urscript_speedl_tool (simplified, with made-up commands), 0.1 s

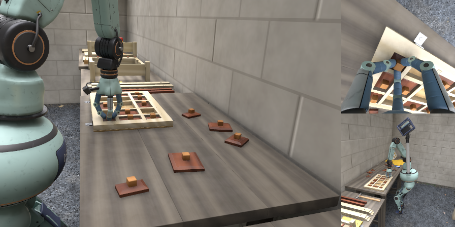R -211 351 995, -4 100 5, -29 -5 96, 15, tips 0 -14 143, 14 7 144, -15 7 144. Base. Camera 388, 1 32 95, 100 -4 0

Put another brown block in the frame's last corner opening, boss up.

speedl(in_tool([0.001, -0.001, 0.006, 0.00, 0.00, 0.00]), a=5)
rq_move(255)
set_thumb([0.000, 0.000, 0.000])
set_index([0.000, 0.000, 0.000])
set_middle([0.000, 0.000, 0.000])
set_base([0.000, 0.000, 0.00])
